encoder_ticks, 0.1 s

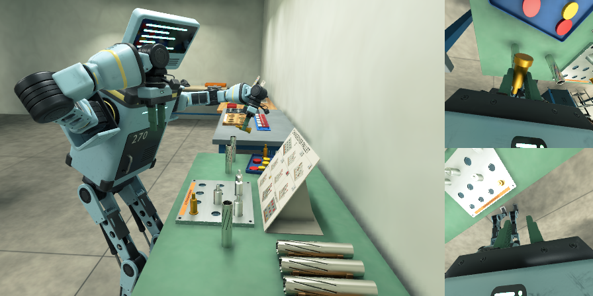R joints 147 58 -86 123 -57 106 -109, 347 -249 343, 0 0 -100, 0 -100 0, 32. L joints 99 79 -65 95 110 -111 42, 391 464 191, -28 -29 -92, 38 -91 17, 23. Torso joints 428. Base. Camera 879 -975 542, -37 88 -29, 92 40 2
3715,2704,1074,3452,1396,3249,811,32,3175,2945,1306,3123,3298,789,2523,23,428,0,0,2048

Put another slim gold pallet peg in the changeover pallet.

3708,2601,1089,3438,1409,3212,889,32,3161,2921,1312,3128,3391,788,2627,0,428,0,0,2048
